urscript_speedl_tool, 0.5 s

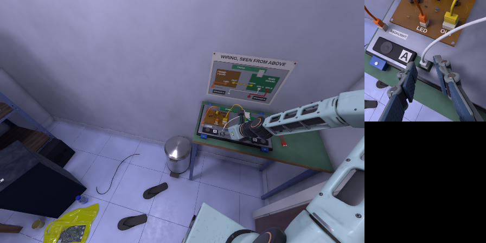R 238 679 476, -23 83 51, 91 0 41, 32. Base. Camera 739, 0 78 63, 100 0 0

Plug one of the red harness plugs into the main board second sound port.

speedl(in_tool([-0.051, 0.044, -0.101, 0.00, -0.09, 0.03]), a=5)
rq_move(195)
set_base([0.000, 0.000, 0.000])
